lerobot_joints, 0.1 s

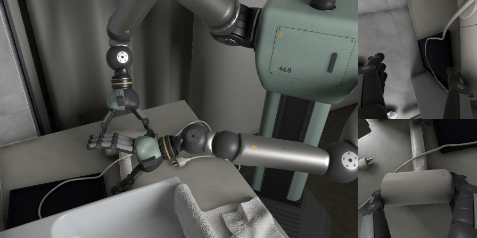R joints 135 15 115 130 68 6 -166, 390 -444 43, 47 27 -84, 50 -87 0, 125, tips 0 -70 145, 23 68 146, 0 72 146, -23 68 146. L joints 58 -13 -74 74 -13 -30 41, 553 -413 96, 46 -84 -29, 12 38 -92, 126, tips 0 73 146, 23 -74 147, 0 -74 147, -23 -74 147. Torso joints 586. Camera 1114 -13 798, -73 -27 -63, -36 93 1
{"right_j1.pos": 134.8, "right_j2.pos": 15.5, "right_j3.pos": 115.1, "right_j4.pos": 130.0, "right_j5.pos": 67.8, "right_j6.pos": 5.6, "right_j7.pos": -166.2, "right_grip.pos": 99, "right_thumb_x.pos": 0.0, "right_thumb_y.pos": -70.5, "right_thumb_z.pos": 145.3, "right_index_x.pos": 23.0, "right_index_y.pos": 68.0, "right_index_z.pos": 146.3, "right_middle_x.pos": 0.0, "right_middle_y.pos": 72.3, "right_middle_z.pos": 145.6, "right_ring_x.pos": -23.0, "right_ring_y.pos": 68.1, "right_ring_z.pos": 146.5, "left_j1.pos": 58.0, "left_j2.pos": -12.5, "left_j3.pos": -74.2, "left_j4.pos": 73.8, "left_j5.pos": -12.6, "left_j6.pos": -29.7, "left_j7.pos": 40.6, "left_grip.pos": 100, "left_thumb_x.pos": 0.0, "left_thumb_y.pos": 73.4, "left_thumb_z.pos": 145.9, "left_index_x.pos": 23.0, "left_index_y.pos": -74.1, "left_index_z.pos": 146.5, "left_middle_x.pos": 0.0, "left_middle_y.pos": -74.1, "left_middle_z.pos": 146.5, "left_ring_x.pos": -23.0, "left_ring_y.pos": -74.1, "left_ring_z.pos": 146.5, "t1.pos": 585.7}

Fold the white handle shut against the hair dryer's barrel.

{"right_j1.pos": 134.7, "right_j2.pos": 15.7, "right_j3.pos": 115.2, "right_j4.pos": 129.9, "right_j5.pos": 67.7, "right_j6.pos": 5.5, "right_j7.pos": -165.8, "right_grip.pos": 87, "right_thumb_x.pos": 0.0, "right_thumb_y.pos": -24.7, "right_thumb_z.pos": 151.2, "right_index_x.pos": 23.0, "right_index_y.pos": 38.9, "right_index_z.pos": 149.8, "right_middle_x.pos": 0.0, "right_middle_y.pos": 44.6, "right_middle_z.pos": 152.6, "right_ring_x.pos": -23.0, "right_ring_y.pos": 38.8, "right_ring_z.pos": 150.0, "left_j1.pos": 56.6, "left_j2.pos": -8.6, "left_j3.pos": -74.5, "left_j4.pos": 80.6, "left_j5.pos": -12.9, "left_j6.pos": -34.3, "left_j7.pos": 42.6, "left_grip.pos": 100, "left_thumb_x.pos": 0.0, "left_thumb_y.pos": 75.8, "left_thumb_z.pos": 144.8, "left_index_x.pos": 23.0, "left_index_y.pos": -74.1, "left_index_z.pos": 146.5, "left_middle_x.pos": 0.0, "left_middle_y.pos": -74.1, "left_middle_z.pos": 146.5, "left_ring_x.pos": -23.0, "left_ring_y.pos": -74.1, "left_ring_z.pos": 146.5, "t1.pos": 585.4}
